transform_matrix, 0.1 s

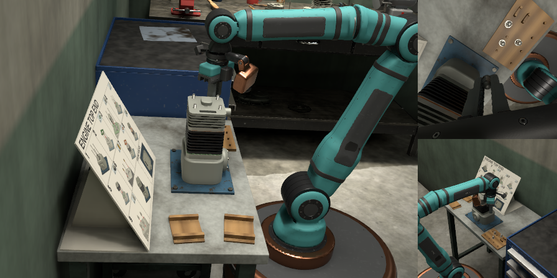R 397 -22 169, 0 0 -100, -72 -69 0, 12. Camera 665 1305 728, -17 -88 -45, -98 15 9
matrix: 0.691 -0.723 0.002 0.397 -0.723 -0.691 -0.001 -0.022 0.002 -0.001 -1.000 0.169; gripper: 0.012

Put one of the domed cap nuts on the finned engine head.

matrix: 0.855 -0.519 0.001 0.433 -0.519 -0.855 0.000 0.007 0.001 0.000 -1.000 0.224; gripper: 0.000
